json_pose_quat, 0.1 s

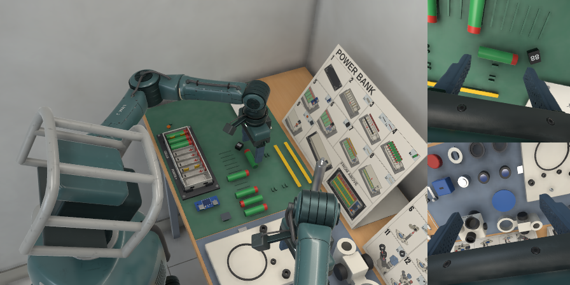R 376 -178 270, 0 0 -100, 0 100 0, 110. L 500 294 56, 0 0 -100, -1 100 0, 76. Base. Camera 85 -511 1125, 23 61 -76, 93 -36 -1
{"right": {"position": [0.376, -0.178, 0.270], "rotation": [0.000, 0.000, 1.000, 0.000], "gripper": 0.110}, "left": {"position": [0.500, 0.294, 0.056], "rotation": [0.001, 0.005, -1.000, 0.000], "gripper": 0.076}, "base": [0.000, 0.000, 0.000]}

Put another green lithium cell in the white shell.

{"left": {"position": [0.500, 0.294, 0.047], "rotation": [0.000, 0.006, -1.000, 0.000]}}
